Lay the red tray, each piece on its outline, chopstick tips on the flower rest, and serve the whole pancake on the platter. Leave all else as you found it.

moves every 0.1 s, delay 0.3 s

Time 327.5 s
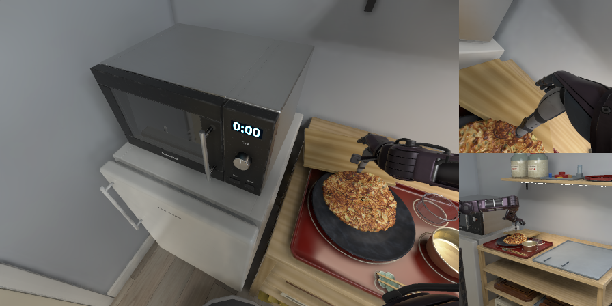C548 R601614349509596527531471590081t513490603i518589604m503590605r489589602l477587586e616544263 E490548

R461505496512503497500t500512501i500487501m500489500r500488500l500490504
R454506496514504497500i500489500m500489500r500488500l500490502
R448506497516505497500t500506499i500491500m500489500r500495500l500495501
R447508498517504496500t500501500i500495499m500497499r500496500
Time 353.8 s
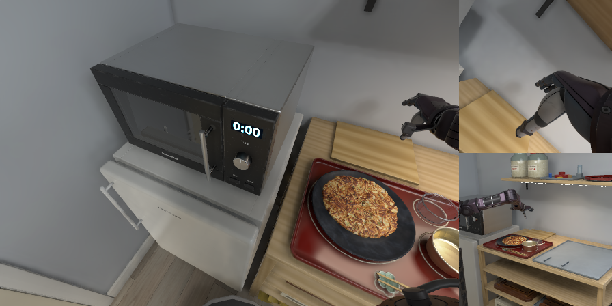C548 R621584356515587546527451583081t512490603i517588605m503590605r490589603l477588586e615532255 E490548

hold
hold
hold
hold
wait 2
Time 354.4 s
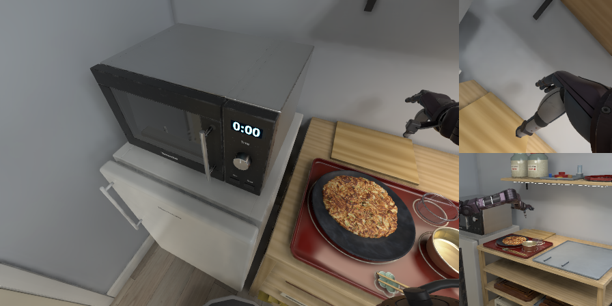C548 R621583356515587547527451583081t512490603i517588605m503590605r490589603l477588586e615531254 E490548

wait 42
E498500
E482501
E453502
E419503
E392504
E380504
E388504
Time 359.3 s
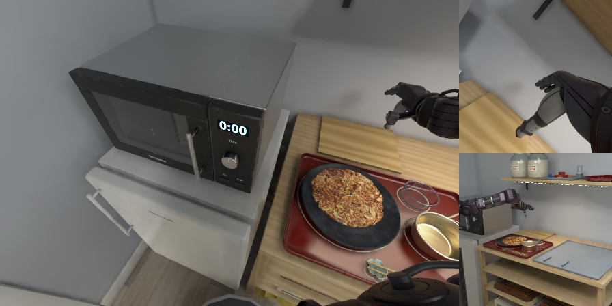C549 R599583373508587549513451586081t512490603i517588605m503590605r490589603l477588586e610531272 E481549

E412503
E447502
hold
hold
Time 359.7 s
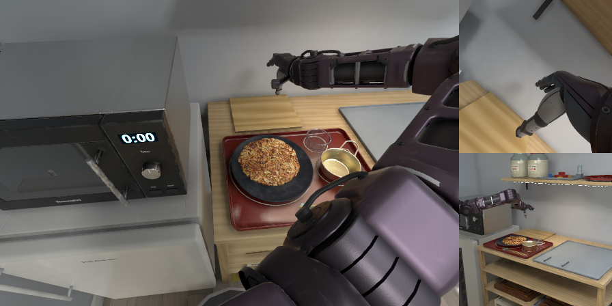C550 R529583401486587547476451583081t512490603i517588605m503590605r490589603l477588586e582531313 E456550

hold
hold
hold
hold
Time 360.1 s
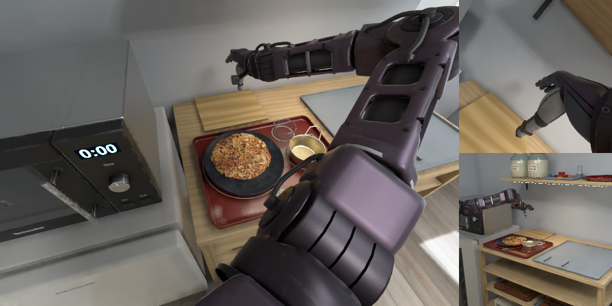C550 R507583403480587545465451580081t512490603i517588605m503590605r490589603l477588586e571531323 E448550

hold
hold
hold
hold
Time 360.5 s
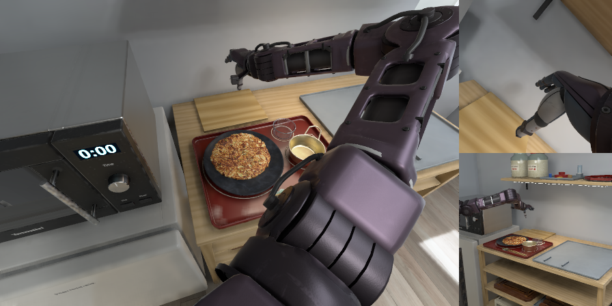C550 R507583403480587545465451580081t512490603i517588605m503590605r490589603l477588586e570531323 E448550

hold
hold
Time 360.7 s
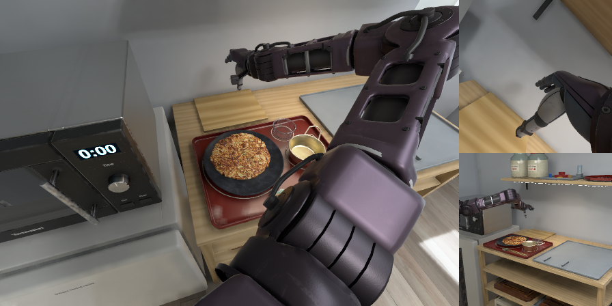C550 R507583403480587545465451580081t512490603i517588605m503590605r490589603l477588586e570531323 E448550

hold
hold
hold
hold
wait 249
done
